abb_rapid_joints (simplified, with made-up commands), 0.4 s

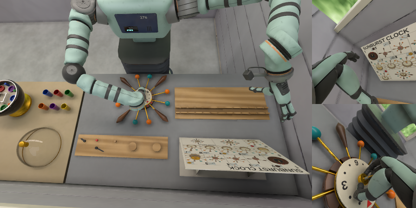R joints 88 26 -93 84 147 -89 -81, 366 0 774, 0 0 -100, -99 12 0, 12, tips 14 22 90, 14 57 92, 6 36 62. L joints 139 98 -119 97 -124 86 -144, 530 479 1101, 0 0 -100, -80 -61 0, 81, tips 13 28 92, 18 -107 92, 4 -108 93. Torso joints 198. Base. Camera 731 146 1619, -35 -7 -93, -4 100 -6
T_ROB_R: MoveAbsJ [88.3,25.8,-92.8,84.5,146.8,-89.0,-80.5], v10, fine, tool0;
T_ROB_R: g_MoveTo 12.0;
T_ROB_R: Set_thumb [13.8,22.0,90.4];
T_ROB_R: Set_index [14.2,56.8,91.7];
T_ROB_R: Set_middle [5.5,36.5,61.8];
T_ROB_L: MoveAbsJ [138.6,98.1,-119.5,96.8,-124.2,86.5,-144.3], v10, fine, tool0;
T_ROB_L: g_MoveTo 80.6;
T_ROB_L: Set_thumb [12.6,28.5,91.8];
T_ROB_L: Set_index [17.7,-106.8,92.5];
T_ROB_L: Set_middle [3.9,-107.5,93.3];
Set_torso [198.0];
Set_base [0.0,0.0,0.0];

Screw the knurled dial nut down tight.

T_ROB_R: MoveAbsJ [88.2,26.0,-92.8,84.9,145.9,-87.9,-79.8], v10, fine, tool0;
T_ROB_R: g_MoveTo 0.0;
T_ROB_R: Set_thumb [14.8,28.0,88.2];
T_ROB_R: Set_index [16.4,46.5,87.7];
T_ROB_R: Set_middle [5.4,36.4,58.1];
T_ROB_L: MoveAbsJ [138.5,98.1,-119.5,96.7,-124.1,86.4,-144.3], v10, fine, tool0;
T_ROB_L: Set_thumb [12.8,28.9,91.7];
T_ROB_L: Set_index [17.8,-106.8,92.2];
T_ROB_L: Set_middle [3.9,-107.6,93.2];
Set_base [0.0,-0.1,0.0];
